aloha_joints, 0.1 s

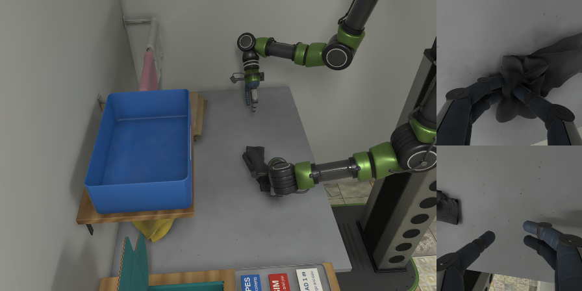R joints 29 6 83 44 -115 66, 438 -316 97, -2 17 -98, 9 -98 -17, 39, tips 0 -29 145, 12 28 146, -12 28 146. L joints -6 -4 78 59 -79 78, 401 53 20, -1 -30 -95, -5 -95 30, 13, tips 0 15 145, 12 -15 146, -12 -15 146. Torso joints 717. Base. Camera 599 876 1001, -1 -73 -68, -100 4 -3
[-0.103, -0.076, 1.370, 1.028, -1.382, 1.357, 0.10, 0.000, 0.015, 0.145, 0.012, -0.015, 0.146, -0.012, -0.015, 0.146, 0.505, 0.106, 1.445, 0.772, -1.999, 1.146, 0.31, 0.000, -0.029, 0.145, 0.012, 0.028, 0.146, -0.012, 0.028, 0.146, 0.717, 0.000, 0.000, 0.000]

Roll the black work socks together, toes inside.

[-0.059, -0.059, 1.305, 1.114, -1.420, 1.282, 0.05, 0.000, 0.012, 0.145, 0.012, -0.011, 0.147, -0.012, -0.012, 0.146, 0.505, 0.106, 1.445, 0.772, -1.999, 1.146, 0.31, 0.000, -0.029, 0.145, 0.012, 0.028, 0.146, -0.012, 0.028, 0.146, 0.717, 0.000, 0.000, 0.000]
